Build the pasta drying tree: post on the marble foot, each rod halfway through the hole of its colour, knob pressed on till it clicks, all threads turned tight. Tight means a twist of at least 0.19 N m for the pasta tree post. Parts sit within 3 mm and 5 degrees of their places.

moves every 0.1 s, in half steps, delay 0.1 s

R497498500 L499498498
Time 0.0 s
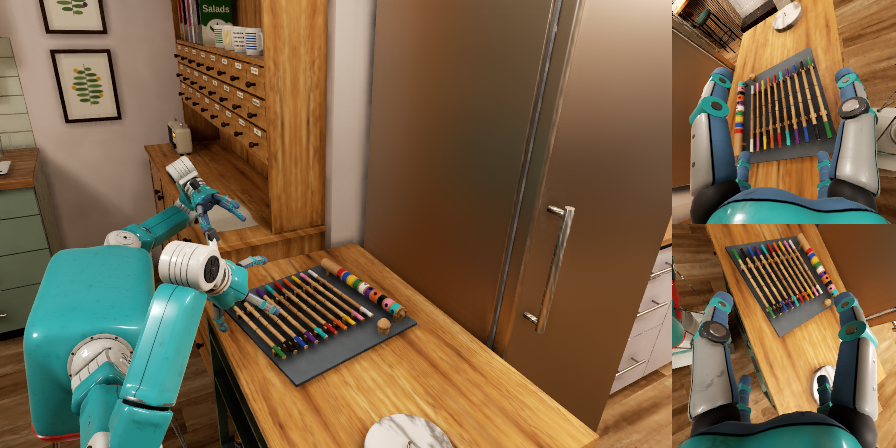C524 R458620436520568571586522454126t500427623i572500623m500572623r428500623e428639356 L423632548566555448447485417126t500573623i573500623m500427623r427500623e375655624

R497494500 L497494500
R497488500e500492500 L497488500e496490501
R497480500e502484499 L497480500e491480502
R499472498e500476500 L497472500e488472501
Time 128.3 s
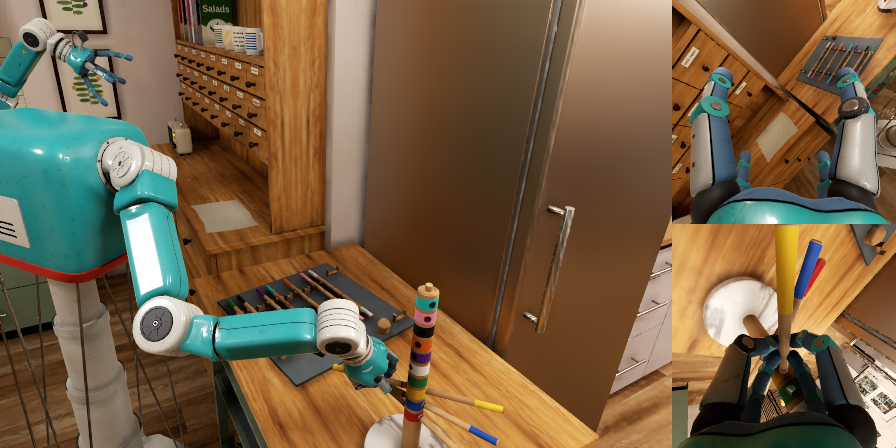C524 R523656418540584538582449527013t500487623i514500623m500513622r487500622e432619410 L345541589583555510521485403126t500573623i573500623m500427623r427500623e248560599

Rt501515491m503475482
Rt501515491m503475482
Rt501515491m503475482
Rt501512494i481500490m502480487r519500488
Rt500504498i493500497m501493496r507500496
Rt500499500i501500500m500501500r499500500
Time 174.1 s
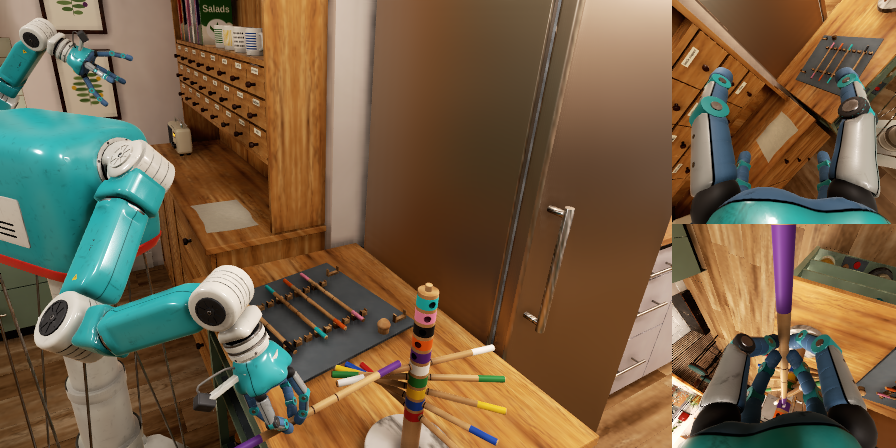C524 R484634374540591489512507599013t500487622i513500622m500513623r487500623e399613399 L345541589583555510521485403126t500573623i573500623m500427623r427500623e248560599

R517496510498500501500
R516496511i477499486r524499483
R512496509
R509498506
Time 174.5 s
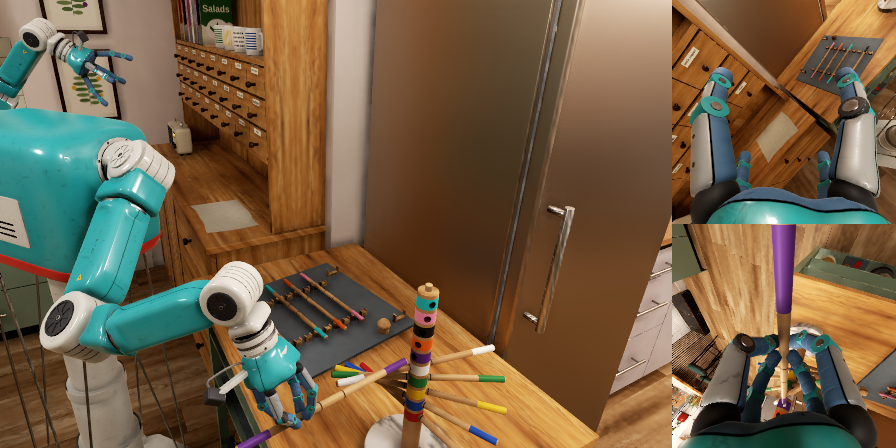C524 R487634376540591488512507599013t500487622i513500622m500513623r487500623e402613399 L345541589583555510521485403126t500573623i573500623m500427623r427500623e248560599

hold
hold
hold
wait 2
R502498503
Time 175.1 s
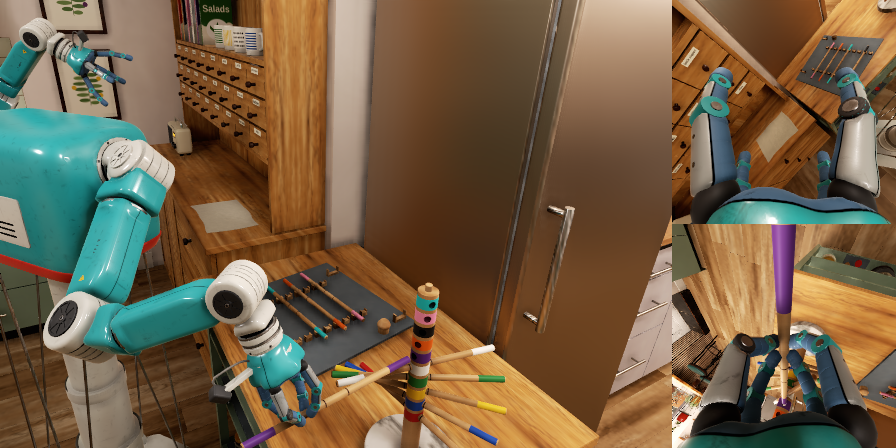C524 R488634376540591488512507599013t500487622i514500622m500513623r487500623e402613399 L345541589583555510521485403126t500573623i573500623m500427623r427500623e248560599

R508498507
R513498510
R516498511
R513498508
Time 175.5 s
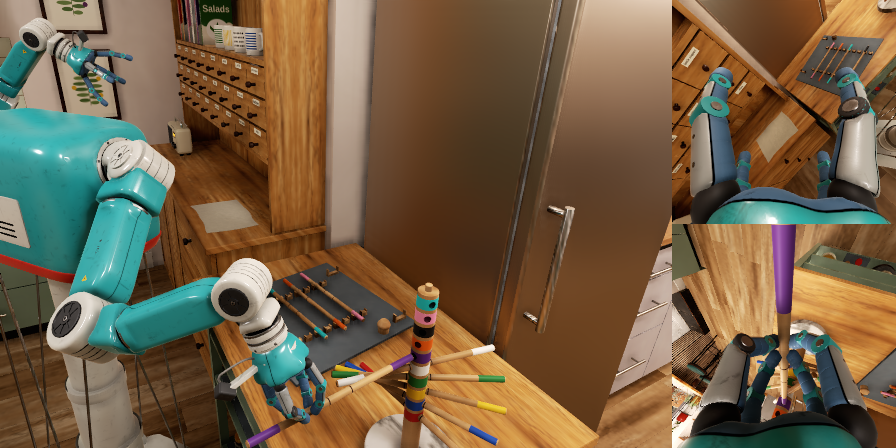C524 R490634378540591488512507599013t500487622i514500622m500513623r487500623e404613399 L345541589583555510521485403126t500573623i573500623m500427623r427500623e248560599

R509498506
R505498504
hold
hold
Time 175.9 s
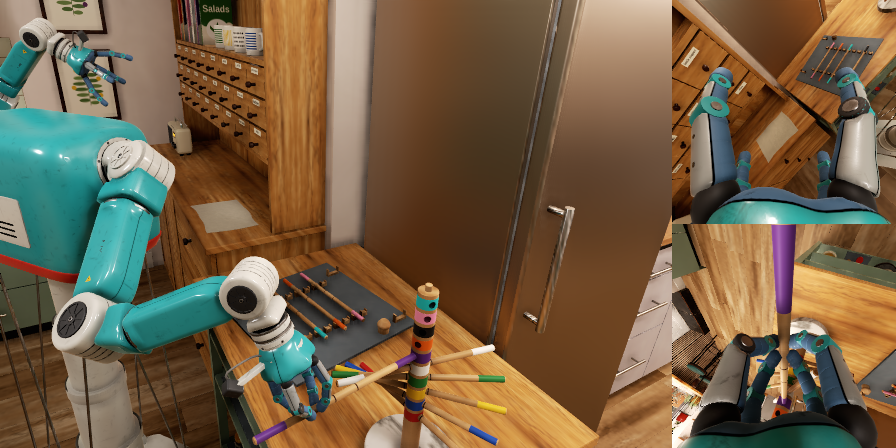C524 R492634379540591488512507599013t500487622i514500622m500513623r487500623e406613399 L345541589583555510521485403126t500573623i573500623m500427623r427500623e248560599

R504498502
R509498506
R519498516
R531498525
R544498532
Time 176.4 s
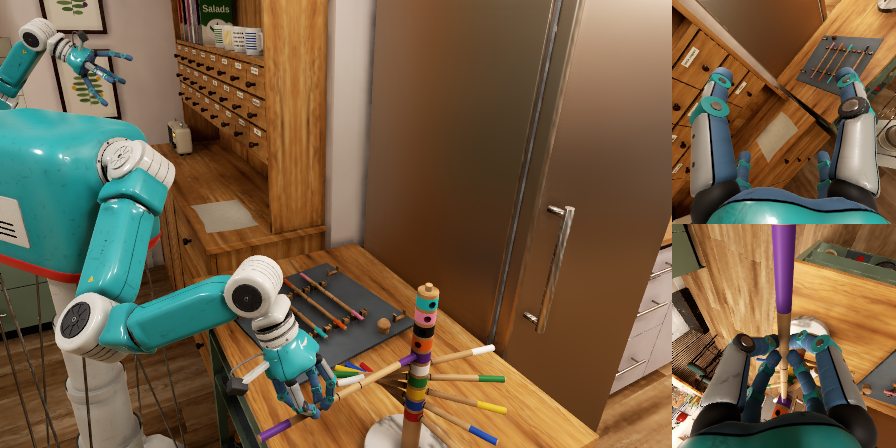C524 R494634381540591488512507599013t500487622i514500622m500513623r487500623e408613399 L345541589583555510521485403126t500573623i573500623m500427623r427500623e248560599

R553496538
R558498542
R558498542e558504514
R559498543i478499486m500475482r525499483
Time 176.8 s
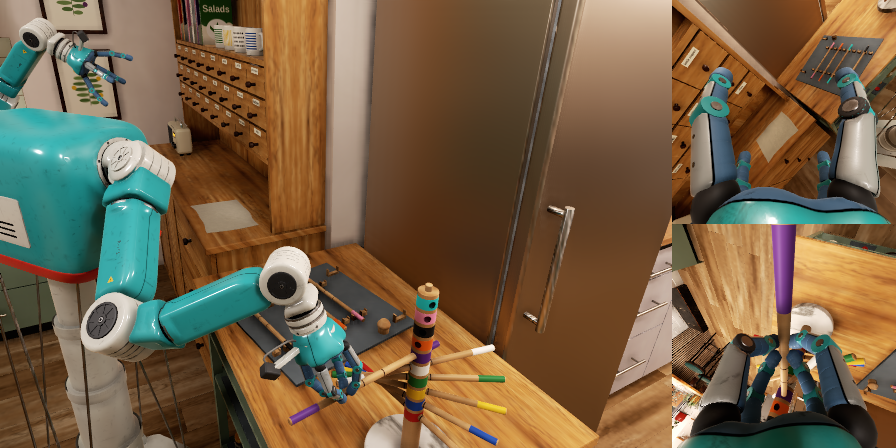C524 R507634390540591488512508599013t500487622i514500622m500513623r487500623e421614401 L345541589583555510521485403126t500573623i573500623m500427623r427500623e248560599

R559498543
R555498541
R551498539
R539498529
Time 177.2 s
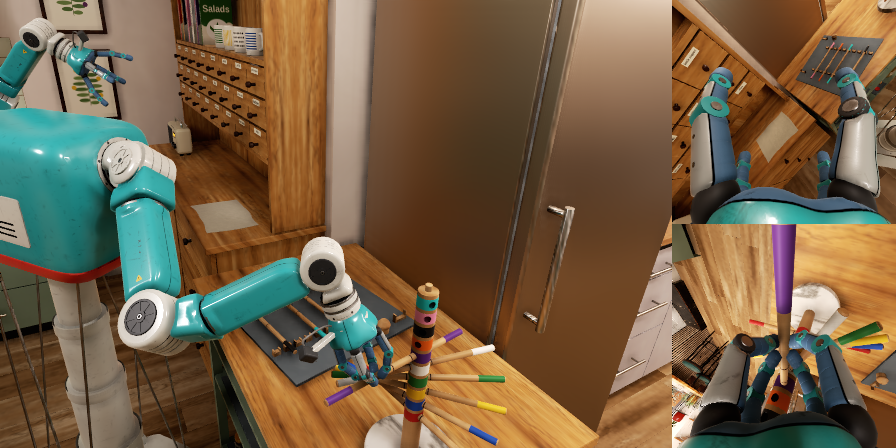C524 R519634399540591488512508599013t500487622i514500622m500513623r487500623e433613405 L345541589583555510521485403126t500573623i573500623m500427623r427500623e248560599

R526498518
R512498509
hold
hold
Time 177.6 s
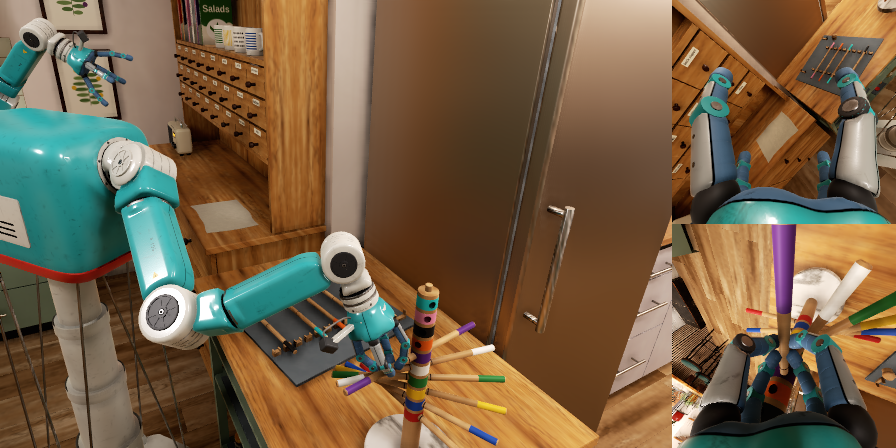C524 R524634403540591488512508599013t500487622i514500622m500513623r487500623e436612406 L345541589583555510521485403126t500573623i573500623m500427623r427500623e248560599

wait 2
R504498502
R509498506
R510498507
R510500507
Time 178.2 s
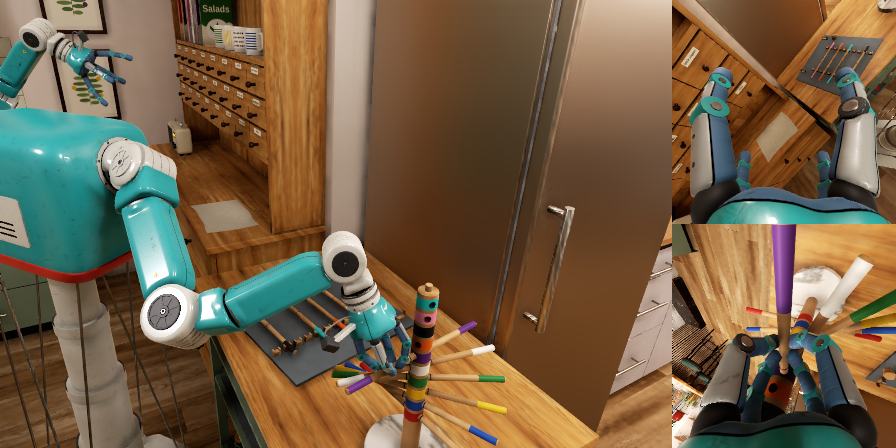C524 R525634403540591488512508599013t500487622i514500622m500513623r487500623e437612406 L345541589583555510521485403126t500573623i573500623m500427623r427500623e248560599

Ri478499486r525499482
Ri478499486r525499482
Ri478499486r525499482
Ri478499487r525499483
Rt500512494i483499491m500480488r519499488
Rt500504498i494500497m500493496r507500496
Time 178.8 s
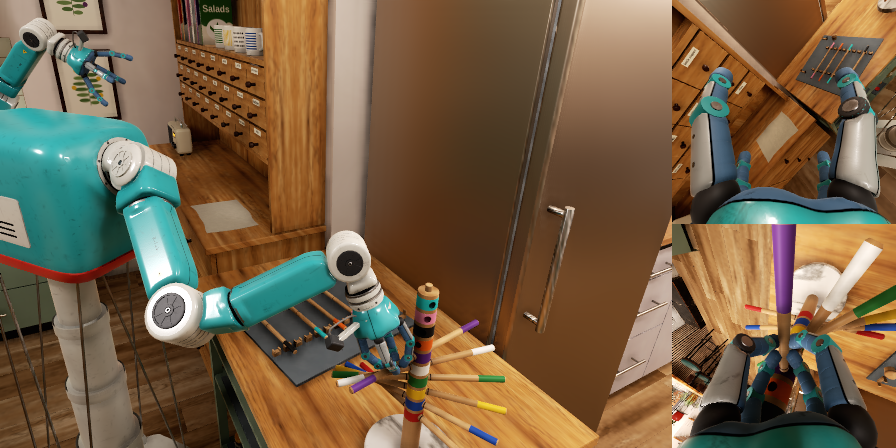C524 R526634404540591488512508599013t500487623i514500622m500513623r487500623e438612407 L345541589583555510521485403126t500573623i573500623m500427623r427500623e248560599

Rt500499500i501500500m500501500r499500500
Rt500498500i502500500m500502500r498500500
Rt500497500i503500500m500503500r496500500
Rt500496500i503500500m500504500r496500500
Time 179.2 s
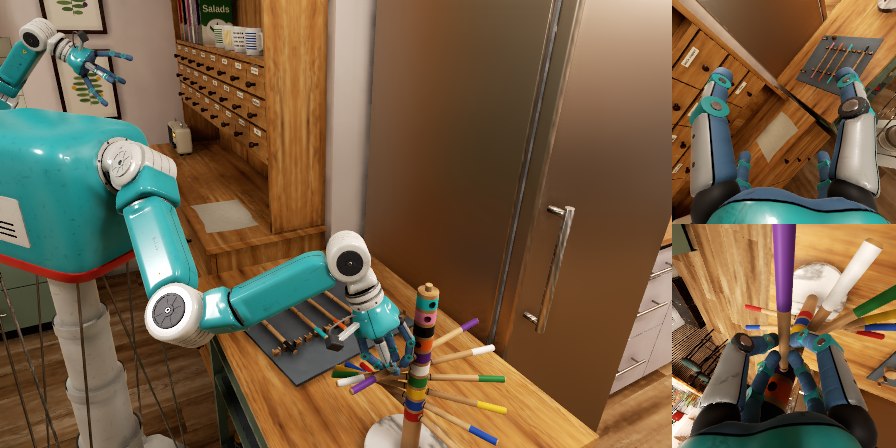C524 R526634404540591488512508599018t500484623i516500623m500515623r485500623e438612407 L345541589583555510521485403126t500573623i573500623m500427623r427500623e248560599

Rt500490500i510500500m500512500r488500500
Rm500510500r490500500
Rt500494500i507500500r493500500
Ri503500500
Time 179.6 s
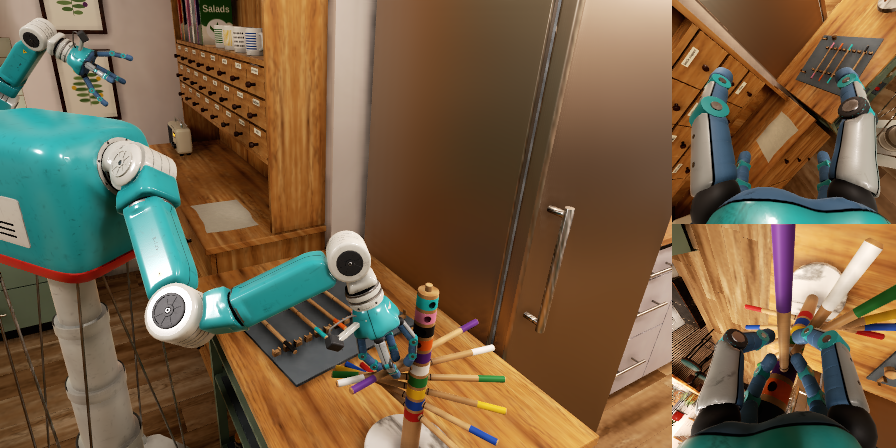C524 R526634404540591488512508599033t500476623i523500623m500523623r477500623e438612407 L345541589583555510521485403126t500573623i573500623m500427623r427500623e248560599

hold
hold
R498490501t500505500i495500500m500495500r504500500
R495482506
R487476520500492503500t500505500i495500500
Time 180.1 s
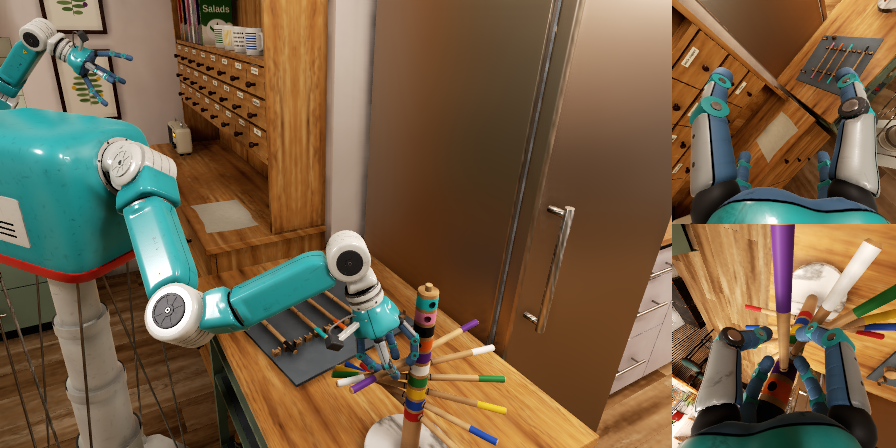C524 R526633404540591488512508599035t500476623i524500623m500524623r476500623e438612407 L345541589583555510521485403126t500573623i573500623m500427623r427500623e248560599

R480474537498482504500t500503499i496500499m500496499r504500499e494484485
R475476563496470505500t500508496i488500495m500488495r512500495e490480480
R470484587492460506500t500503499i496500499m500496499r503500499e494488489
R470496607488452507500t500506498i492500497m500492497r507500497e502496499
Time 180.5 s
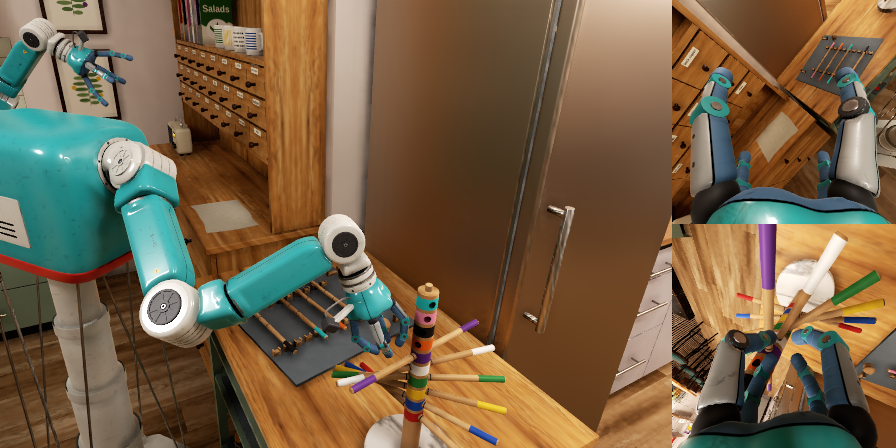C524 R522629413539592492499509600024t500481622i518500622m500519622r481500622e437609404 L345541589583555510521485403126t500573623i573500623m500427623r427500623e249560599

R471506619485446504500t500496503i506500503m500505503r495500503
R472516620482444503500t500496502
R472524620480444500500
R473530617480446497500i503500501
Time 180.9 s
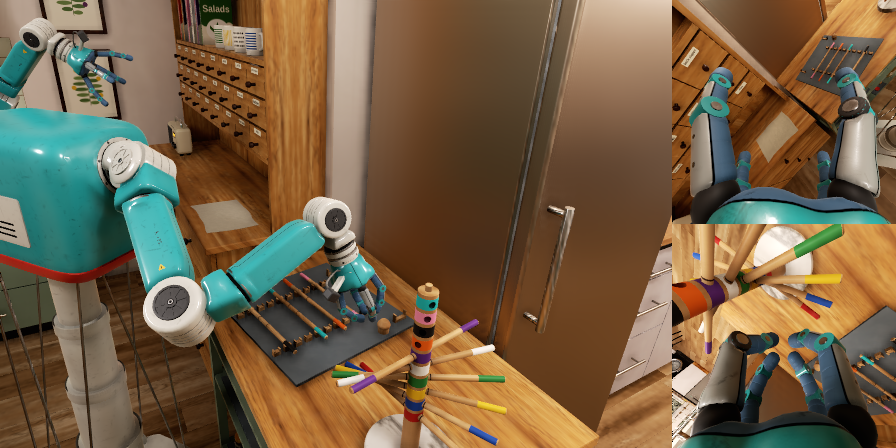C524 R515631441538592496457522587024t500481623i519500623m500518623r481500622e440608405 L345541589583555510521485403126t500573623i573500623m500427623r427500623e248560599

R471536616483446498500m500502500
R473544615484446499500
R473548612488444501500
R474552609494446505500
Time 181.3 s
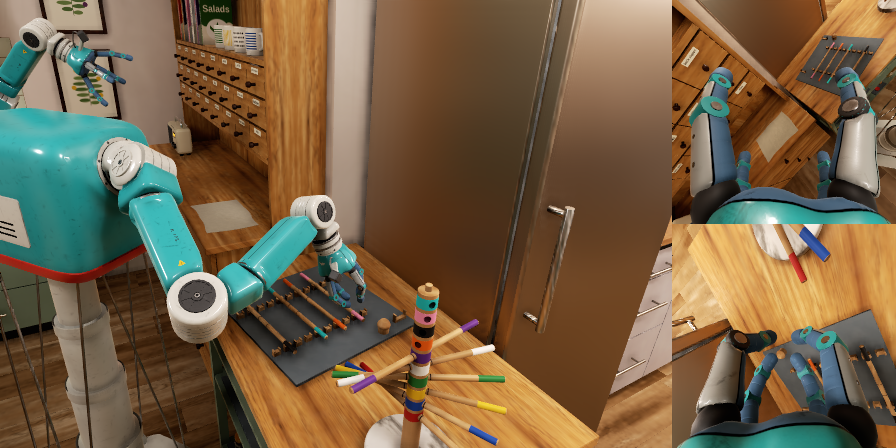C524 R510638463541591499430532563027t500480623i520500623m500520623r480500623e445609409 L345541589583555510521485403126t500573623i573500623m500427623r427500623e248560599

R475556608497450510500
R476560605500456517500
R477562604504462522500
R479564603507470527500
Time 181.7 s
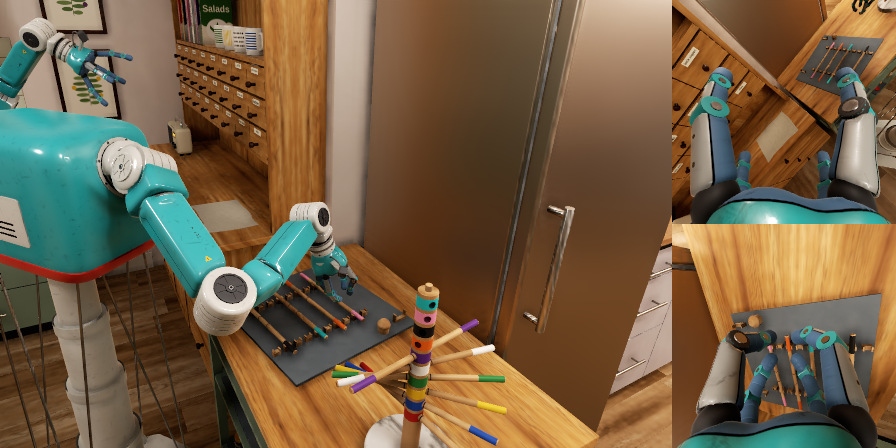C524 R503653490529595512407525528027t500480623i520500623m500520623r480500623e456614422 L345541589583555510521485403126t500573623i573500623m500427623r427500623e248560599

R479566600508480531500
R479570600508486534500
R480570597506490535500
R480568587505494534500
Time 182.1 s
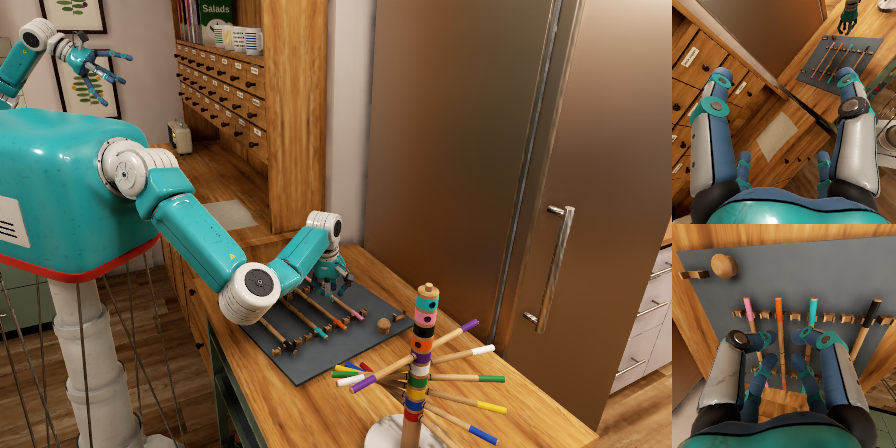C524 R498669513504598519401501515027t500480623i520500623m500520623r480500623e462621442 L345541589583555510522485403126t500573623i573500623m500427623r427500623e248560599

R484564572503496528500e502532590
R488558551500496520500
R493548530500498513500
R497532512
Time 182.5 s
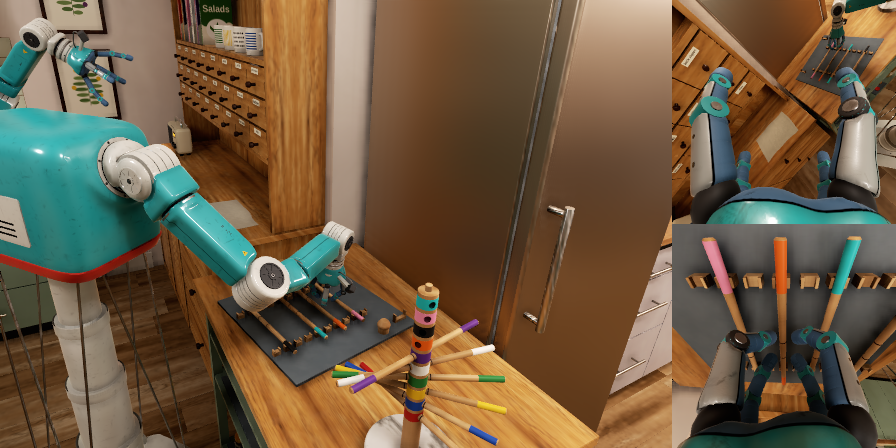C524 R495683527485597520402482511027t500480623i520500623m500520623r480500623e462626457 L345541589583555510521485403126t500573623i573500623m500427623r427500623e248560599

R500518503
R500506497
hold
hold
